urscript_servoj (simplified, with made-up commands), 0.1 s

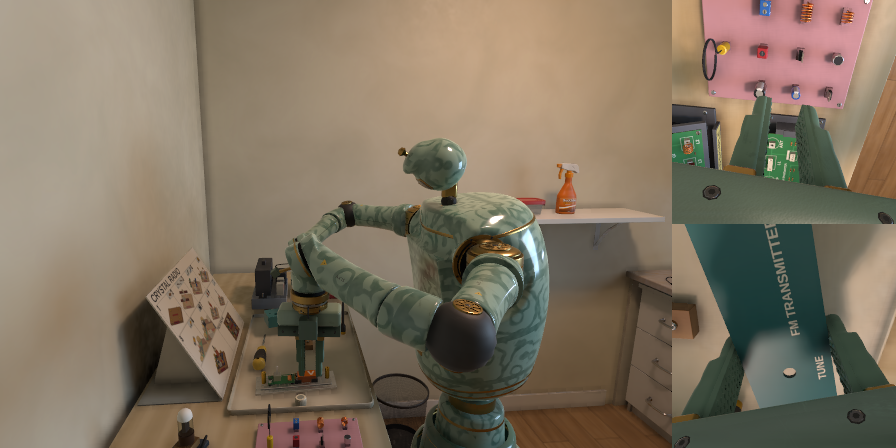R joints 99 56 -102 113 112 -93 69, 458 -259 62, 0 0 -100, 29 -96 0, 58. L joints 99 62 -78 115 136 -124 -1, 452 294 186, 0 1 -100, -99 12 0, 20. Torso joints 266. Base. Camera 473 1008 605, -9 -98 -20, -100 9 0
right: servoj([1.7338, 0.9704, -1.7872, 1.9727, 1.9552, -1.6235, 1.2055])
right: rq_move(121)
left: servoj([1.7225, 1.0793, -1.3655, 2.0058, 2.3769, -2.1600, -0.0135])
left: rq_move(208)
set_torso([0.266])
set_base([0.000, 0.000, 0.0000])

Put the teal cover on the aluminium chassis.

right: servoj([1.7268, 0.8633, -1.7346, 1.9491, 1.9955, -1.6799, 0.8925])
right: rq_move(133)
left: servoj([1.7229, 1.0800, -1.3654, 2.0077, 2.3772, -2.1598, -0.0124])
